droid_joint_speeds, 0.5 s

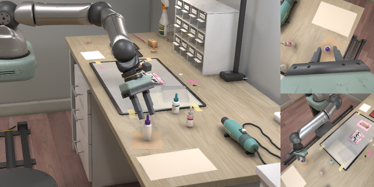R joints 13 87 -82 83 -74 -60 -42, 455 -579 91, 25 -43 -87, -87 -49 -1, 40. Torso joints 515. Camera 18 -1928 742, 27 89 -38, 96 -28 2

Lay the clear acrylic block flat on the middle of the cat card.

[-0.24, -0.17, 0.01, 0.23, -0.12, -0.05, 0.61, 0.63, -0.002]
